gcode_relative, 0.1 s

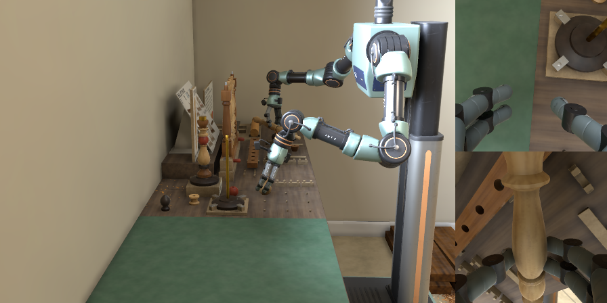R 433 -593 118, 5 32 -95, -64 -71 -27, 25, tips 0 -23 145, 12 20 147, -12 18 146. L 480 329 119, 42 1 -91, 3 -100 0, 39, tips 0 29 145, 12 -27 147, -12 -27 147. Base. Camera 469 1977 681, 7 -96 -26, -100 -7 -1

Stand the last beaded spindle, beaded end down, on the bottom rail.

T1 G91 G1 X0.2 Y-0.1 Z6.4 A0.0 B0.0 C0.0 S10.4
T2 G91 G1 X0.0 Y0.0 Z0.0 A0.0 B0.0 C0.0 S38.8
